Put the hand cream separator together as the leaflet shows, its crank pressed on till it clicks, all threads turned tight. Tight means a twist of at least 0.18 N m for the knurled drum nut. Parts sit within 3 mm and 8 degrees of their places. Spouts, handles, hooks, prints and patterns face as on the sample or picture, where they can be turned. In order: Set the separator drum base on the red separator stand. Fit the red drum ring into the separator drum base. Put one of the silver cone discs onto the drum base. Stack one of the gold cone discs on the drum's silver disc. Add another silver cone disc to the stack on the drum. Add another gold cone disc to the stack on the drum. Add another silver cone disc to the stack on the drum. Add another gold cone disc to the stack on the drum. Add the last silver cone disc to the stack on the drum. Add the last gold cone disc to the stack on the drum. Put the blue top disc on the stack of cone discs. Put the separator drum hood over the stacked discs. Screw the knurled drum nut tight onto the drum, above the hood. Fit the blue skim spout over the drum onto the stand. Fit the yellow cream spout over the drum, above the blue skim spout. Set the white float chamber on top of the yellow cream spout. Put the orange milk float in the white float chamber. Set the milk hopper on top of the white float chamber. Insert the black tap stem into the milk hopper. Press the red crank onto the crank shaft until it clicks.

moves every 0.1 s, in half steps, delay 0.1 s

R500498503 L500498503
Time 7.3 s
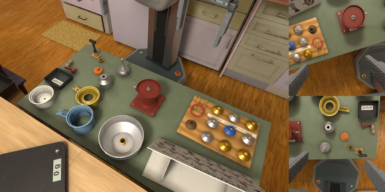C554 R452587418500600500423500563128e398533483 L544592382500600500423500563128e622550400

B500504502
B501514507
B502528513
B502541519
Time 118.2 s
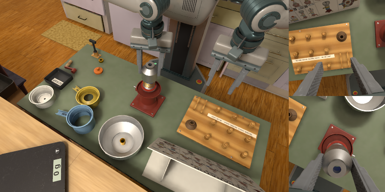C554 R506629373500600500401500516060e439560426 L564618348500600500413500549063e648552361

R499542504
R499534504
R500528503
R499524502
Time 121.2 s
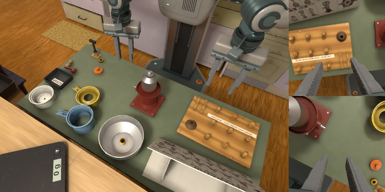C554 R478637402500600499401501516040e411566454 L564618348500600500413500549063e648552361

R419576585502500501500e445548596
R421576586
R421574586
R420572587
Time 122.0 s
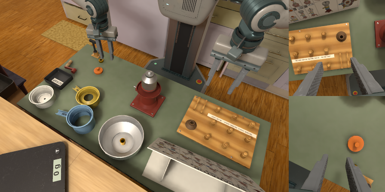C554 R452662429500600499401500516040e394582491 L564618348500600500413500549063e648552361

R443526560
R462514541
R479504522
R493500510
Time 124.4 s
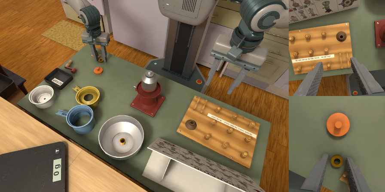C554 R440678441500600500401500516038e392590508 L564618348500600500413500549063e648552361

hold
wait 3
R504476498500496500500
R509454492500492500500e498474489
R524428475500484500500e502460461
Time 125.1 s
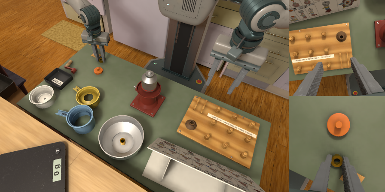C554 R441677441500600500401500516024e392590507 L564618348500600500413500549063e648552361

R541414458500476500500
R560408440500470500500
R570408430500468500500
R577412423500466500500
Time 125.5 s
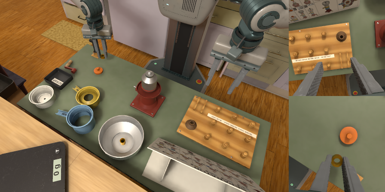C554 R447663433500600500400500502024e392583499 L564618348500600500413500549063e648552361

R583416419500466500500
R585420416500466500500e543446372
R586424415500466500500
R585426413500466500500
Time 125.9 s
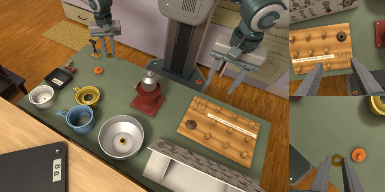C554 R461649420500600500402500482024e397575479 L564618348500600500413500549063e648552361

R587428413500466500500
R587432413498468499500
R589436411498468499500e572462394
R590440410498466499500e577464397
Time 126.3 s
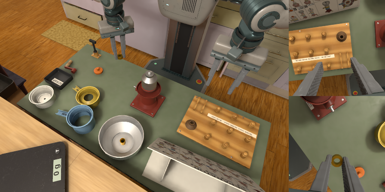C554 R475638405500600501407500464024e407567459 L564618348500600500413500549063e648552361

R591442408498466499500e581468401
R591444408498466499500e590472403
R591450408498468499500e594478408
R589458411498468499500
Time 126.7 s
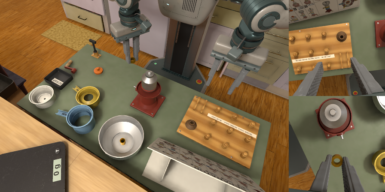C554 R490628389500600501416501446024e420561442 L564618348500600500413500549063e648552361

R585464416497470500500
R569476432497476500500
R552484447497482500500
R530492470
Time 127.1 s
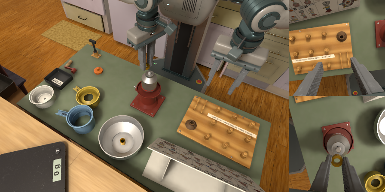C554 R503623376500600501425500433024e436558429 L564618348500600500413500549063e648552361

hold
hold
hold
hold
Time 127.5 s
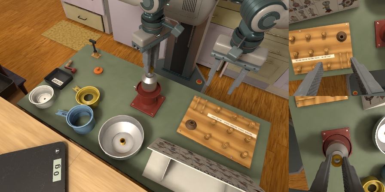C554 R506623373500600500427500431024e440558426 L564618348500600500413500549063e648552361

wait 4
R498498503
hold
hold
R498508503
R498518503
R498524503
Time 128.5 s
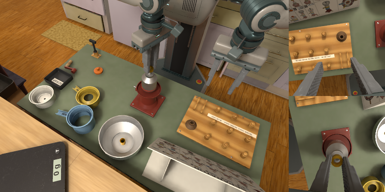C554 R506623373500600500427500431024e440559426 L564618348500600500413500549063e648552361

R499524504
hold
hold
hold
